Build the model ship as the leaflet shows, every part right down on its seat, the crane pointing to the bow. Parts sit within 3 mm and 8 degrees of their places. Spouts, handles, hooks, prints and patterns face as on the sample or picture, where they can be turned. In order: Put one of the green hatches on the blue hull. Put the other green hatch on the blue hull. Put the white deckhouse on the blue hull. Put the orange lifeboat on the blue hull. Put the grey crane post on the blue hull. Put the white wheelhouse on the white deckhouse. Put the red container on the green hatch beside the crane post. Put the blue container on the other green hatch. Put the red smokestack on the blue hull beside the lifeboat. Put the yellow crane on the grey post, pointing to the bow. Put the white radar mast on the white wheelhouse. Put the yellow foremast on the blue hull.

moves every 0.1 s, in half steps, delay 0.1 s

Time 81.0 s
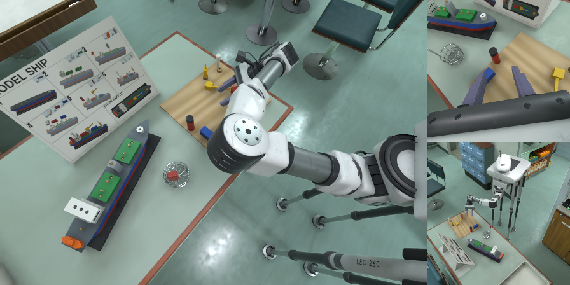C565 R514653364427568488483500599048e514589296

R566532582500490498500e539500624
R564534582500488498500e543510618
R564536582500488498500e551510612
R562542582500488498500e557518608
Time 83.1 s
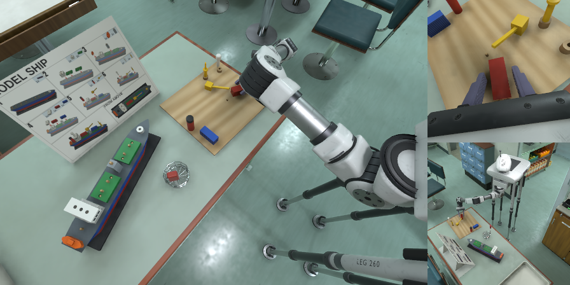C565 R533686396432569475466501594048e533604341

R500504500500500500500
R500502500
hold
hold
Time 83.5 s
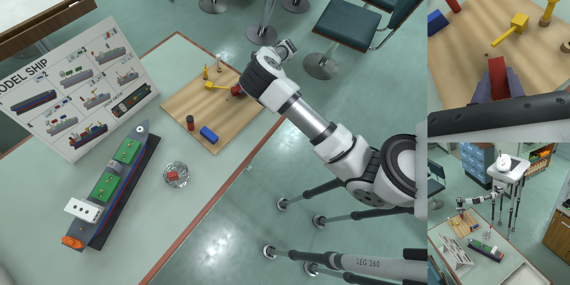C565 R533686396432569475466501594028e533605341

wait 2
R500484500
R498464498
R496436496
R490418490500498500500
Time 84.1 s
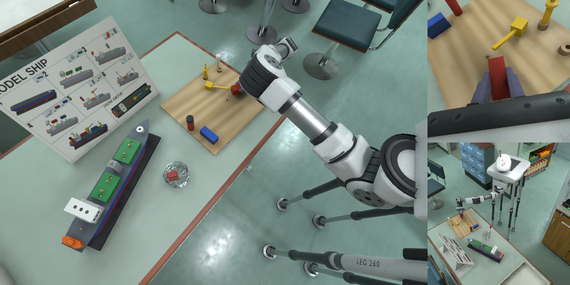C565 R533681396432569475466501594028e532600339

R474410476500494500500
R456418458500490500500
R438444440500486500500
R426470428498484500500
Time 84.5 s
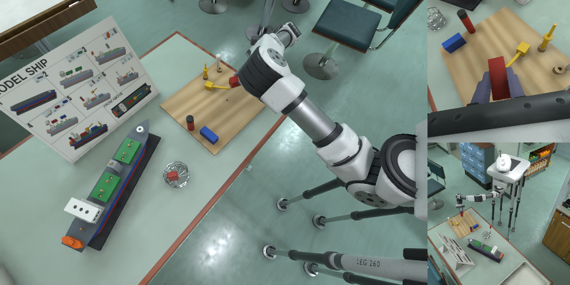C565 R528665391433569473463500593028e529591332

R418484424498482500500
R416488424500482500500
R418488424500482500500
R418488424500482500500
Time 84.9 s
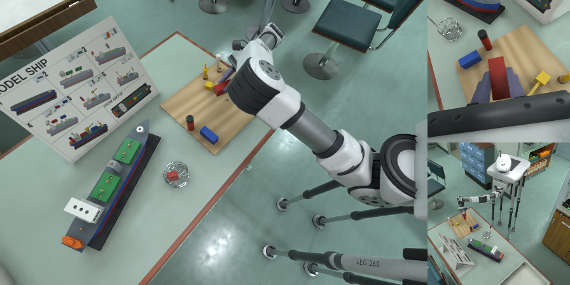C565 R509660374437569464451500587028e520585313

R420488424500482500500
R420488422500484502500
R418488422500484502500
R418486424500484500500
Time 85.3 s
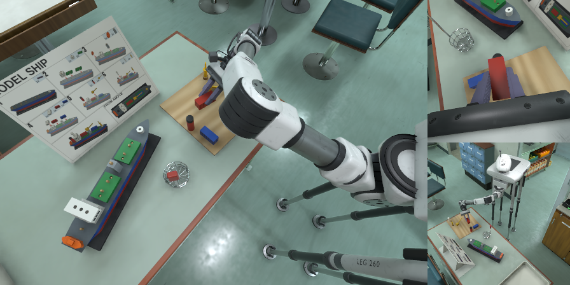C565 R492658357442569457440500580028e517582298

R418486424500482500500
R420486424498482500500
R420488422498482500500e490508444
R420488422500484502500e486522442
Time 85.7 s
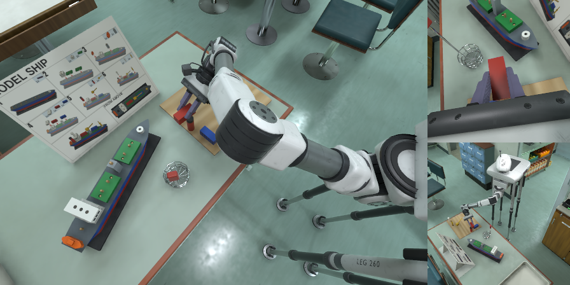C565 R475655341449569449430501572028e515582286

R418488422500484502500
R420486424500484500500
R420486424500482500500
R420486424500482502500
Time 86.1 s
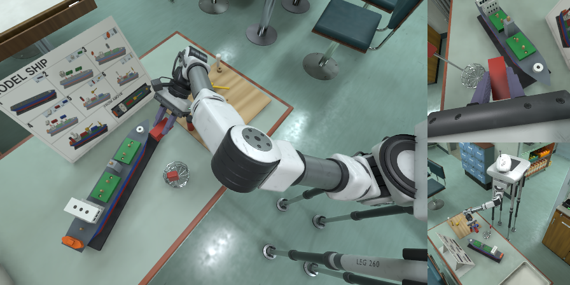C565 R458652325455569443422501562028e514584277

R420488424500484502500
R420486424500484500500
R422486424500482500500
R422486424500482500500
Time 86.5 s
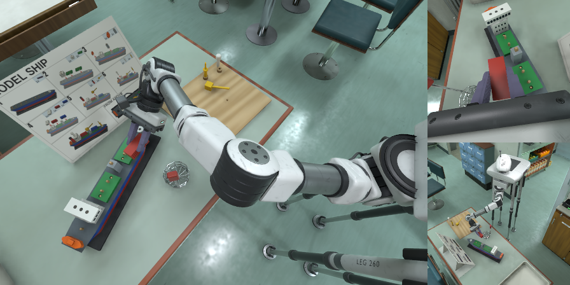C565 R443650311462569439415500553028e513586274

R420486424498484502500
R422490426498484502500
R430514434500486500500
R440540446500488500500
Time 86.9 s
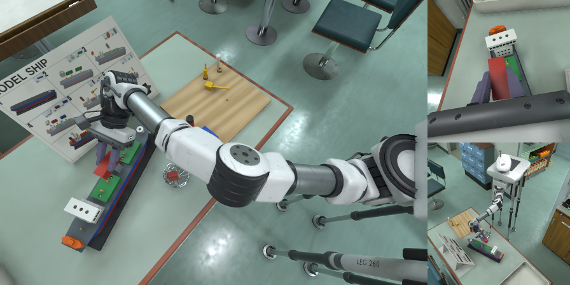C565 R424648293471569434408501540028e510595277

R462560466
R486566490
R498552502
R502534504
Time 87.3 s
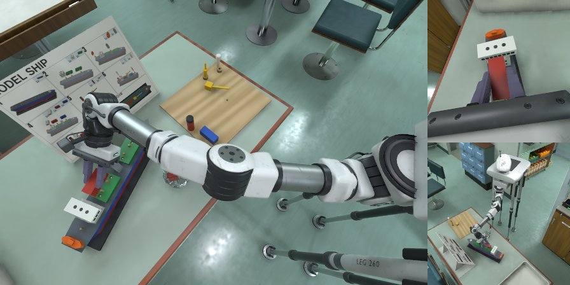C565 R418660286474569432407501537028e508604279

hold
R500506502
R500500500
hold
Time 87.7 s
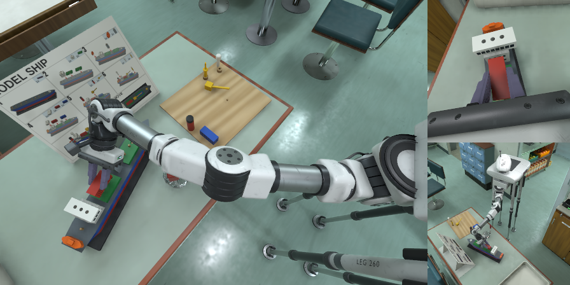C565 R418663287474569433407501537028e508605279

hold
R500504502
R500508502
R500512502
R500512500
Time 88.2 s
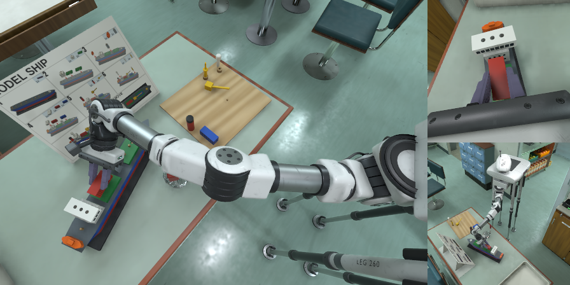C565 R418664287474569433407501537028e508606279

R500510500
R500510500
R500512500
R500512500
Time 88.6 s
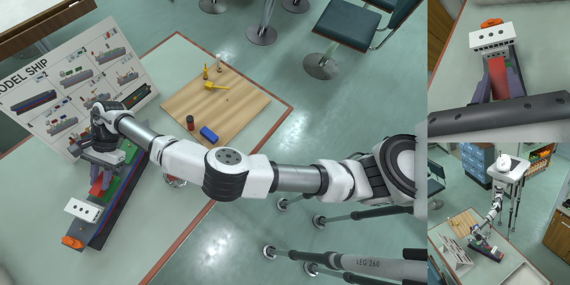C565 R418667287474569433407501537028e508607280

R500512500
R498514500
R498516500
R498516498
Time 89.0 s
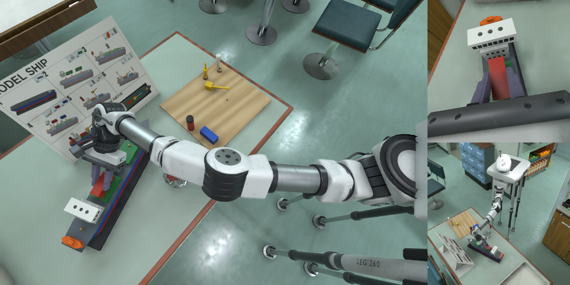C565 R418669287474569433407501537028e508608280

R498516498
R498520496
hold
R498522498
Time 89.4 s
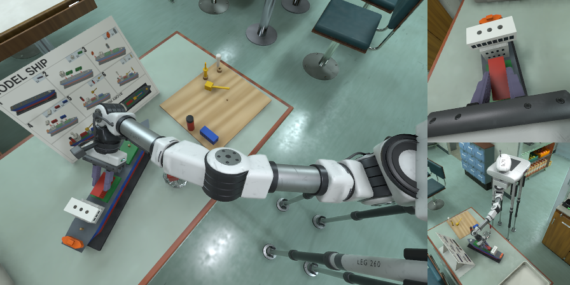C565 R418669287474569433407500537028e507608280

hold
hold
R498512498500500500515
R500502500
R500500500
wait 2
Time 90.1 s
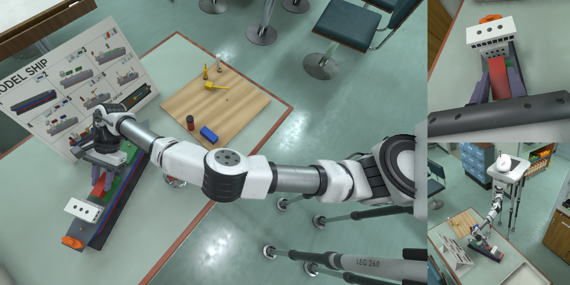C565 R418669287474569433407500537043e508608279

hold
hold
hold
R502486506
R508470516500502500506
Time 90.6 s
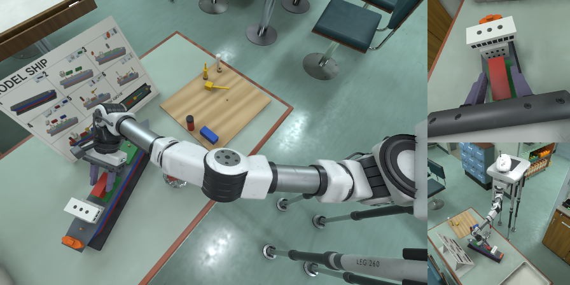C565 R418669287474569433407500537043e508607280

R520448530500508500500
R532438542500514500500
R546446548502524500500
R556464548502534498500
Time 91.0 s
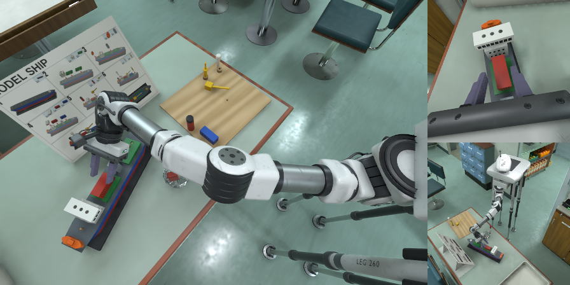C565 R422659293470569434409500542044e509600277

R558482544502538498500
R556496540500538498500e516476440
R556506536500538498500e512496438
R554510534502538498500e510508436
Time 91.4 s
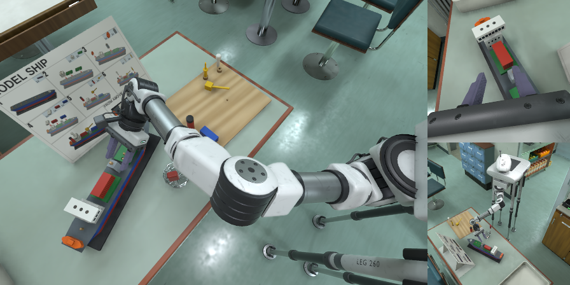C565 R435654304452570447426500567049e514589262

R554512534502538498500e510512442
R554516532502538498500e508522444
R554518530500538498500e510518450
R554520530500538498500
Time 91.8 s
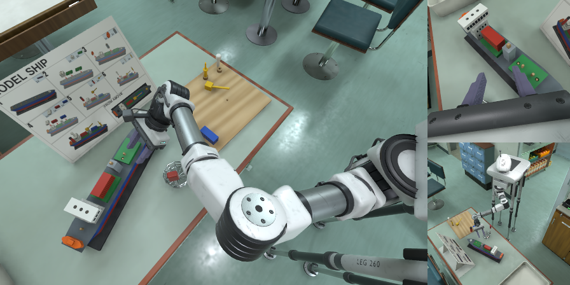C565 R447656311440571463447499585049e516592251

R554520530500538500500
R556520532502538498500
R556520530502538498500
R556520530500538498500
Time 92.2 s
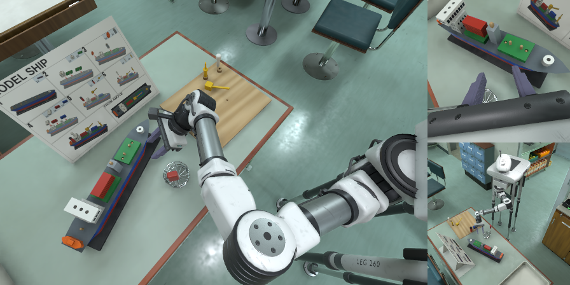C565 R459660317432571482473499596049e519592243

R556520532500540498500
R558518532500540498500
R558518530500538498500
R558520530500538498500
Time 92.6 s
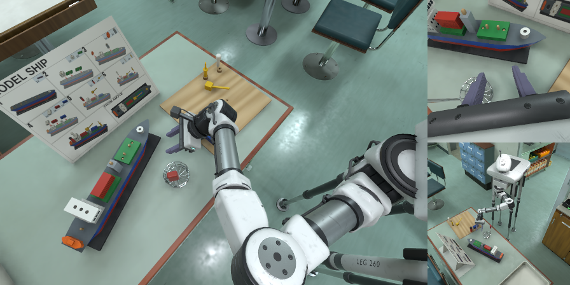C565 R471664324430571502502499600049e522592237

R558522530500538498500e512502480
R558522530500538498500
R558520530500538498500
R560522530500538498500
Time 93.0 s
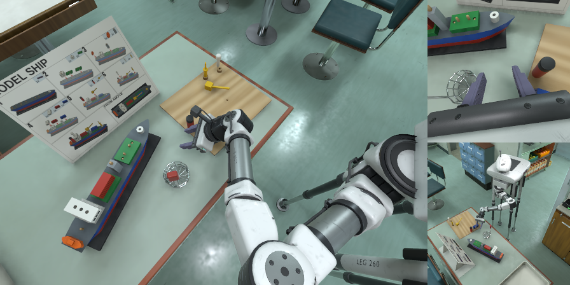C565 R484668330434572521529499596049e524593233

R560524530498538498500
R558524530498538498500e504504490
R556524530500538498500e504502494
R550524528500534498500e500508496
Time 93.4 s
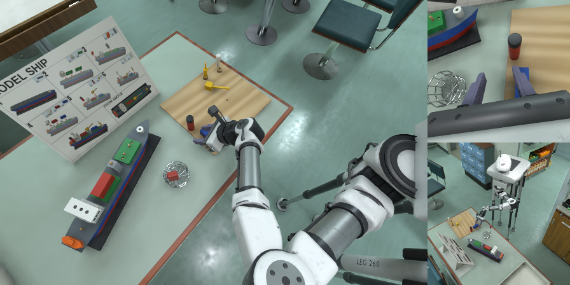C565 R496673336443573538554499584049e525595231

R538524522500526498500
R522520516500516498500
R510512508500508498500
hold
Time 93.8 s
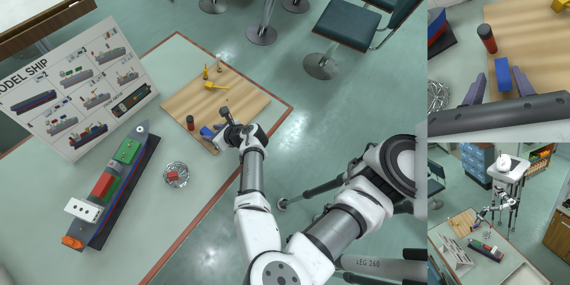C565 R503677341450573547567498574049e524597231

hold
hold
R496518504
R494534510
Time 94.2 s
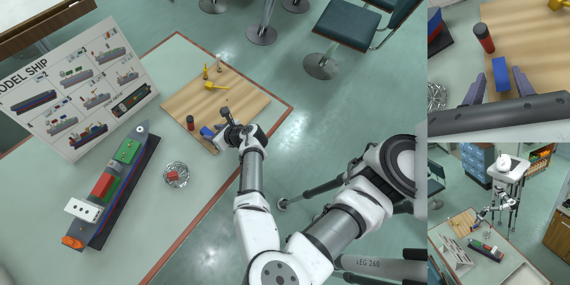C565 R503679341451573547568498573049e524599231

R490544514500502500500e482536514
R490540512
R492528508
R494514504500500500468
